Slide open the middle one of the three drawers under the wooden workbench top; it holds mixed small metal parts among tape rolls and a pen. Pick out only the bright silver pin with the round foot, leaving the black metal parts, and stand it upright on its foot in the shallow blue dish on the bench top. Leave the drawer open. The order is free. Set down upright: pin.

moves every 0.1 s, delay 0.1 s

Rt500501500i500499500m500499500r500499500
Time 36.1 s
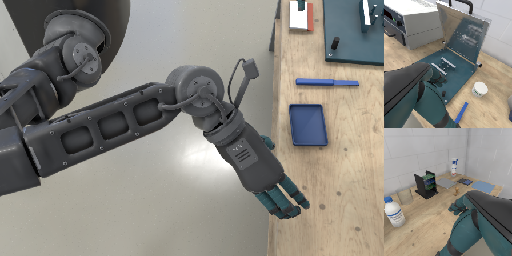C558 R538671332552584517533499406096t515488623i521606624m504606625r487607622e420635314 L568681447536576446436478427096t515512623i521394624m504394625r487393622e530659542

R502504500t500512501i500488501m500488500r500488500
R505509500499499500500t500511501i500487501
R511520500498498499500t500515501i500487501m500488500r500489500
R518532500497497498500t500513500i500488500m500488500r500489500
R525541503495496497500t500513500i500488500m500488500r500488500
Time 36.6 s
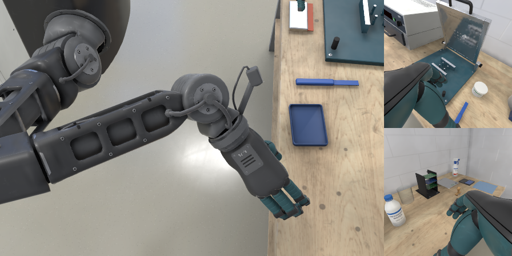C558 R543679331553583516535496406071t515504625i521589626m504591625r488592622e424638311 L568681447536576446436478426096t515512623i521394624m504394625r487393622e530659542

R530544508492495497500t500512500i500490500m500488500r500488500
R526537511491496496500t500511500i500489500m500488500r500488500e537553483
R517526509493498496500t500510500i500488500m500488500r500488500e525563488
R511518507494499496500t500509500i500489500m500488500r500488500e519577495
R510516508494499497500t500508500i500494500m500495500r500495500e519575502
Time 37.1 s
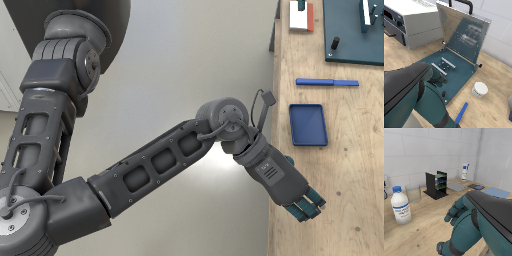C558 R555697335557582508540480410033t515522624i521570626m504570626r488571622e440667304 L568681447536576446436478426096t515512623i521394624m504394625r487393622e530659542

R511516510493499497500t500503500i500497500m500495500r500495500e518555506
R511520515491499496500t500503500e518543508
R510531524486498495500t500504499i500496499m500497499e520549513
R506539534482496493500t500502500i500499500m500499500
R497540541481495492500
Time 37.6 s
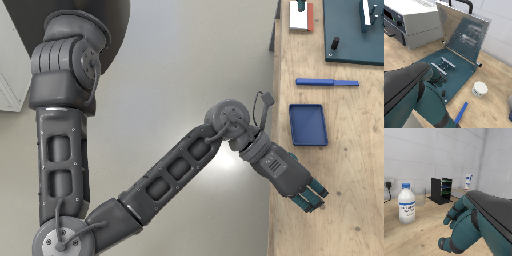C558 R559710345563578493541460418024t515527624i521566625m504567625r488568622e450695310 L568681447536576446436478426096t515512623i521394624m504394625r487393622e530659542

R488538542482494492500
R481535541483493493500
R476532540484492493500
R473531540485490493500
R471531538486489493500e489513508
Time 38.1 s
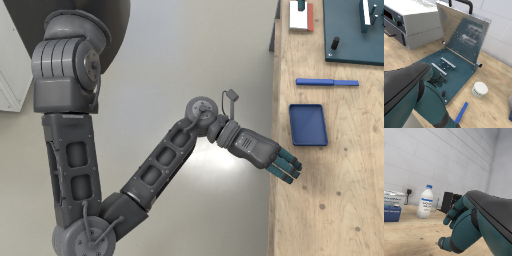C558 R550728366574565481544433441026t515527624i521567626m504567625r488568622e448711318 L568681447536576446436478426096t515512623i521394624m504394625r487393622e530659542

R470531536486488494500
R470532534485487494500
R470535533485486493500
R471536531484485492500
R475536528483485492500
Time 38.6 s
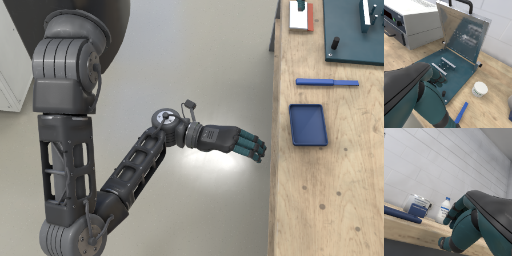C558 R534746385585550484545415473026t515527624i521567626m504567625r488568622e441717322 L568681447536576446436478427096t515512623i521394624m504394625r487393622e530659542

R480532524485487493500
R487524517489491494500
R493514509494494496500
R497506503497497499500
hold
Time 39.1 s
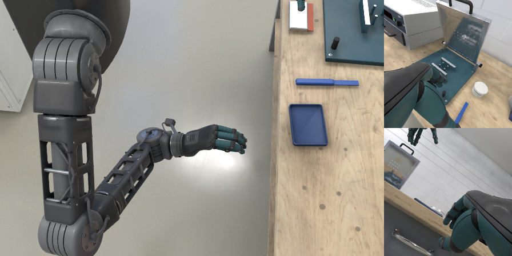C558 R528756393591540489540408495026t515527624i521567626m504567625r488568622e440720324 L568681447536576446436478426096t515512623i521394624m504394625r487393622e530659542

hold
hold
R505502501500500499500
R512506503500500498500
R522513506500500497500e514514512
R530519508500500496500e519518518
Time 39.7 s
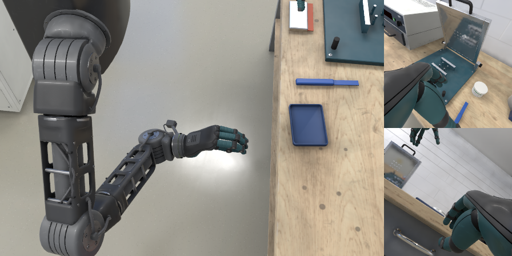C558 R533759394592538489538408496026t515527624i521567626m504567625r488568622e443723327 L568681447536576446436478426096t515512623i521394624m504394625r487393622e530659542

R537522509500500495500
R539523509499500495500
R534519506499500496500
R528514503
R524510500
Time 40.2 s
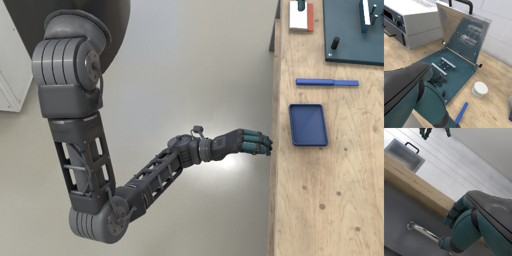C558 R551769397594531489531405497026t515527624i521567626m504567625r488568622e453732339 L568681447536576446436478426096t515512623i521394624m504394625r487393622e530659542

R523507499500500500500t500505500i500494500m500495500r500495500
R520505498
R515504498t500505500i500494500m500494500r500494500
R507502499t500505500i500493500m500494500r500494500
R502501500t500504500i500494500m500494500r500494500
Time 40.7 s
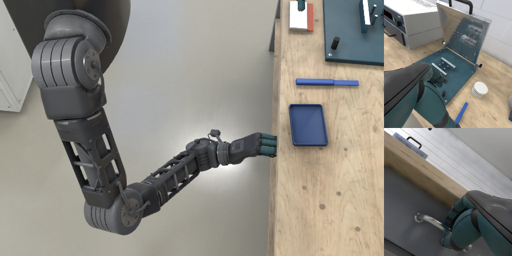C558 R560772396594531489531405496015t515532625i521561626m504562626r488562622e458734342 L568681447536576446436478426096t515512623i521394624m504394625r487393622e530659542

Rt500505500i500493500m500494500r500494500
Rt500505500i500493500m500494500r500494500
Rt500505500m500494500r500494500
Rt500505500
hold
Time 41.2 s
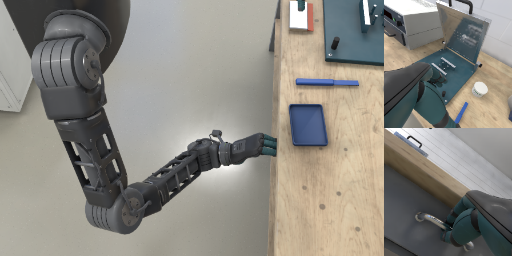C558 R560772396594531489531405496000t515538625i521553626m504552626r487553622e458734342 L568681447536576446436478427096t515512623i521394624m504394625r487393622e530659542

R499500500t501514495i499489496m500496498r500495500
R496500500t503527486i498480491m501493495
R491500501t505537479i497474487m501490494
R480500502r502492496
R467500504
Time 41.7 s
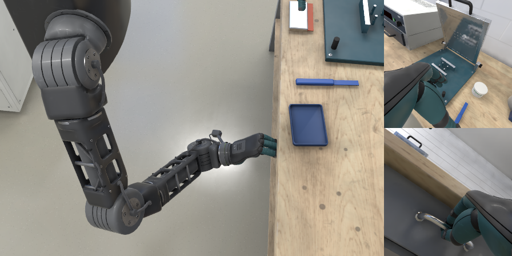C558 R559772396594531489531405497000t516541624i521550626m505546623r487549623e457734342 L569681447536576446436478426096t515512623i521394624m504394625r487393622e530659543

R452500506500500501500
R438500507501499503500r501493496e475494486
R433500508501499504500e473492485
R436499507501500504500r501494497e472493487
R440499506501501504500e473494490
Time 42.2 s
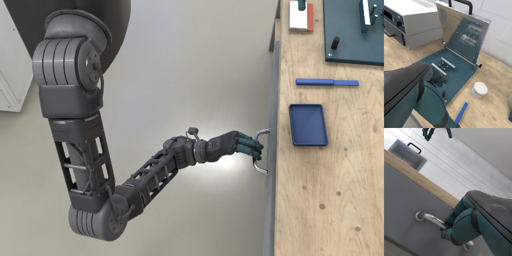C558 R537772399593534489534406496000t516541624i521550626m505545622r487548622e445731336 L569681447536576446436478427096t515512623i521394624m504394625r487393622e530659542

R439499506501500504500
R437499507500500504500
R436499507500500505500
R436499507501500505500
R437499506501500505500
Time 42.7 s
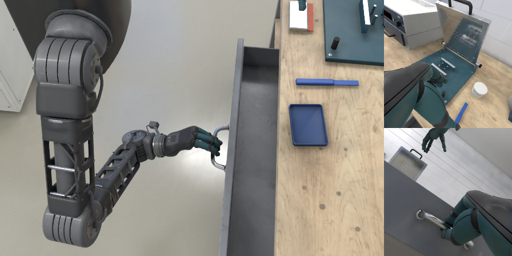C558 R510772402591541489541409496000t516541624i521550626m505545622r488549622e433728333 L569681447536576446436478427096t515512623i521394624m504394625r487393622e530659542

R437499506501500504500
R437499506501500504500
R437499506501500505500
R437499506501500505500e479496502
R436499506500500505500e480497504
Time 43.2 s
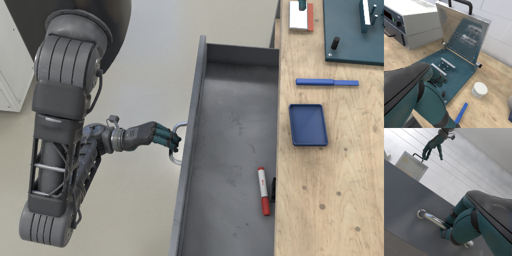C558 R479772406587548490548412494000t516541624i521550626m505545622r488549622e422726333 L569681447536576446436478427096t515512623i521394624m504394625r487393622e530659542

R437499506500500505500
R439499506501501505500e472494508
R442499505501501505500e468492509
R450499504500500504500e469491508
R459499503500500503500t503528487i498482492m500497498r501496498e474491507
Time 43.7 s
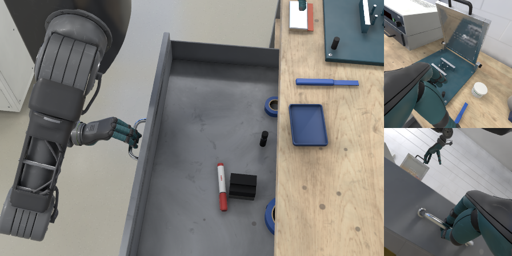C558 R455772409584553490553415494000t516541624i521550626m505545622r488549622e409723337 L569681447536576446436478427096t515512623i521394624m504394625r487393622e530659542

R470499502500500503500t501510497i499494498m500499500r500499499e482493505
R479499501t500499500i500501500m500501500r500501500
R487499500t500497500i501502500m500503500r500503500
Rt500495500i500502499m500505500r500505500
Rt499486500i500513498m500513501r500514499
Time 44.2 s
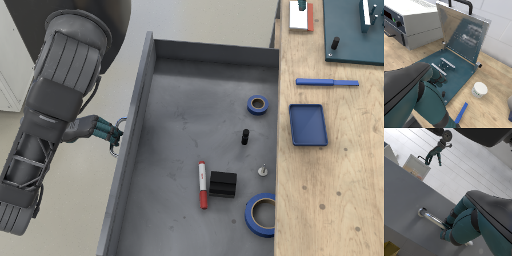C558 R446772410583555490555417494000t516538624i522556627m505548623r488553623e404721338 L569681447536576446436478427096t515512623i521394624m504394625r487393622e530659542

Ri500512497m499519502r500514499
Rt499493500i499516497m499519501r501512498
Rt499499500i500505499m498513500r500507499
R500500500i500500501m499502500r500501500
R495497501i500496501m500497501
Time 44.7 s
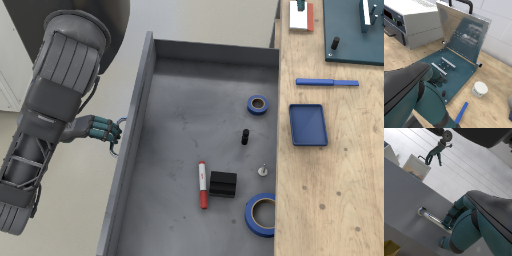C558 R444772410582556490556417494029t515527624i521570625m504571625r488569621e404721338 L568681447536576446436478427096t515512623i521394624m504394625r487393622e530659542

R490493501e490494501
R482488502m500497500r500499500e483489502
R477485502e481486502
R480487502e483488502
R487491502e488491502
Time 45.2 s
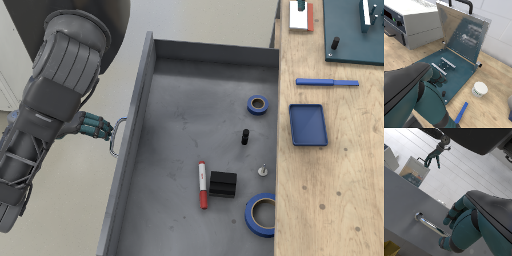C558 R436767411582556490556417494024t515527624i521567626m504566625r488567622e397716339 L568681447536576446436478427096t515512623i521394624m504394625r487393622e530659542

R494495501
hold
hold
hold
R500498500 L500498500
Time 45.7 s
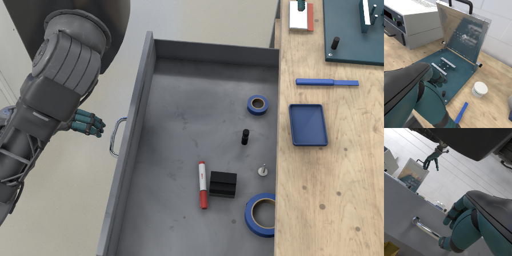C558 R434765411582556490556417494024t515527624i521567626m504566625r488567622e395715340 L568681447536576446436478427096t515512623i521394624m504394625r487393622e530659542

R500492500e499492500 L500491500e500492500
R500483500e499483500 L500482500e500483500
R500476500e500477499 L500476500e500477500
R500474500e500477499 L500475500e500477499
R500477500e500478499 L500477500e500478499
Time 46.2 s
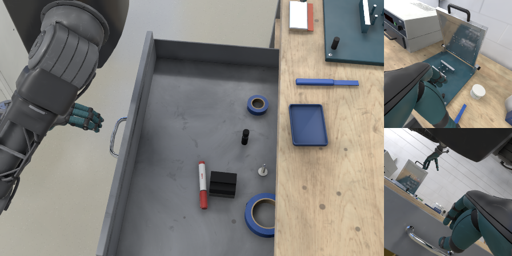C558 R434754411582556490556417494024t515527624i521567626m504566625r488567622e395706339 L568671447536576446436478427096t515512623i521394624m504394625r487393622e530650542

R500479500e500479500 L500479500e500479500
R500481500e500480501 L500481500e500480500
R500486500e500482503 L500486500e500482501
hold
hold
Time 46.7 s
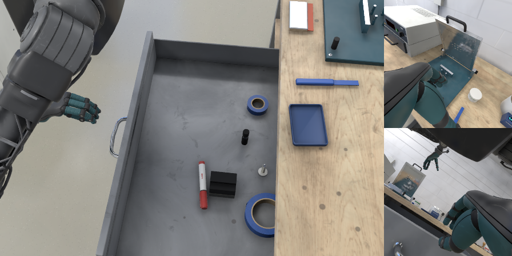C558 R434747411582556490556417494024t515527624i521567626m504566625r488567622e395697340 L568664447536576446436478427096t515512623i521394624m504394625r487393622e530641542

hold
hold
hold
R506496501503502500500
R513492502506505500500
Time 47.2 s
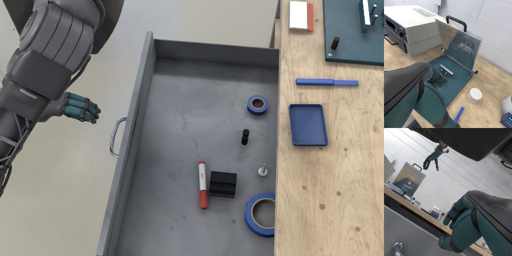C558 R435747411582556490555417490024t515527624i521567626m504566625r488567622e395697340 L568664447536576446436478427096t515512623i521394624m504394625r487393622e530641542

R526487503511509500500
R536485503515513499500
R546486501518517498500e494508515
R551490499519519497500e493511520
R552495496519519496500e504519521
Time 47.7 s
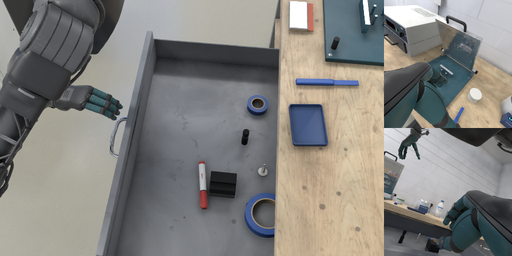C558 R454741412580558485547423457024t515527624i521567626m504566625r488567622e394701345 L568664447536576446436478427096t515512623i521394624m504394625r487393622e530641542

R553499494519519495500e514525522
R554502492518520495500
R553505493518520495500
R552508493519519495500
R553510492519519495500
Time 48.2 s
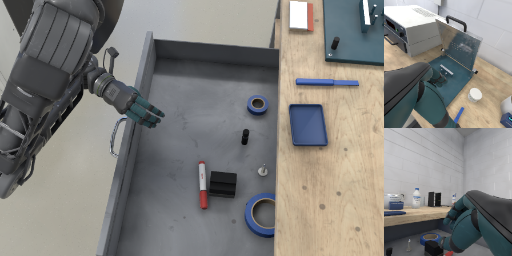C558 R482743408579556476518441421024t515527624i521567626m504566625r488567622e402715359 L568664447536576446436478426096t515512623i521394624m504394625r487393622e530641542

R553511490519519496500
R552513489519519496500
R550516488518519496500
R549517487518519496500
R547519486518520496500
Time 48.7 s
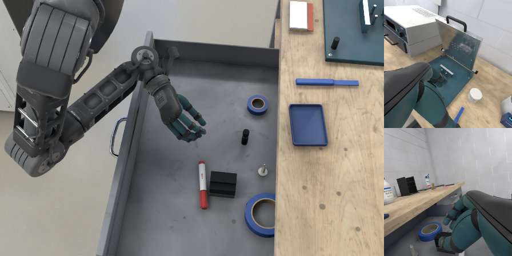C558 R512752400573560467479474406024t515527624i521567626m504566625r488567622e414725378 L568664447536576446436478426096t515512623i521394624m504394625r487393622e530641542

R546520486518520496500e535512533
R543518489516519496500e537510531
R539515491514517496500e536506528
R528511495510512497500e529503519
R518507497506508499500e521502508
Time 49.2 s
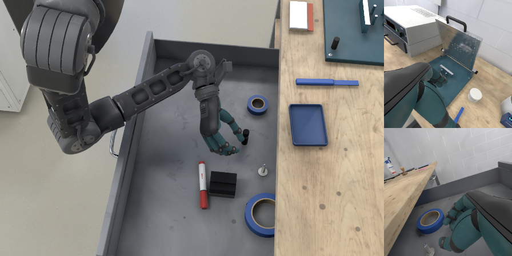C558 R530760396567563461452498413024t515527624i521567626m504566625r488567622e432730393 L569664447536576446436478426096t515512623i521394624m504394625r487393622e530641542

R508503498503504500500e511501502
hold
hold
hold
R502503499
